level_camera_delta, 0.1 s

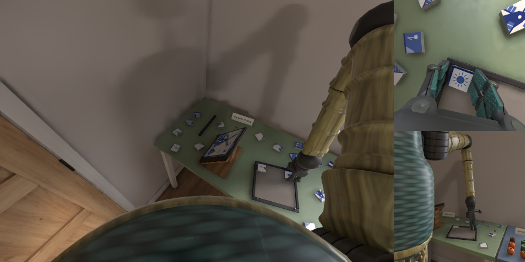R 524 843 388, 19 97 15, -25 20 -95, 56. Camera 884, 0 77 64, 100 0 0

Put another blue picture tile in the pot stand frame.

R501499505501500500500
